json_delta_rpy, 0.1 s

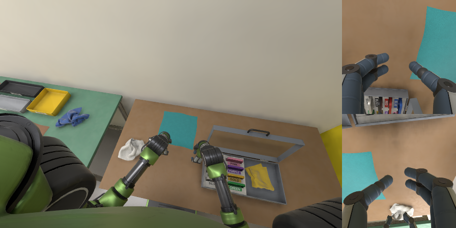R 352 -78 998, -5 21 -98, -100 -1 5, 20, tips 0 -19 145, 12 18 147, -12 18 147. L 370 98 991, 1 -9 -100, 100 0 1, 35, tips 0 26 146, 12 -25 147, -12 -26 147. Base. Camera 100 19 1825, 52 10 -85, 19 -98 0

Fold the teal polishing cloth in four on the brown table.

{"right": {"position": {"x": -1.8, "y": -1.6, "z": 0.5}, "rotation": {"roll": 0.1, "pitch": -0.1, "yaw": 0.0}}, "left": {"position": {"x": -1.8, "y": -1.5, "z": 0.8}, "rotation": {"roll": 0.1, "pitch": -0.1, "yaw": 0.0}}, "base": {"forward": 6.1, "left": 4.6, "turn_left": 0.1}}
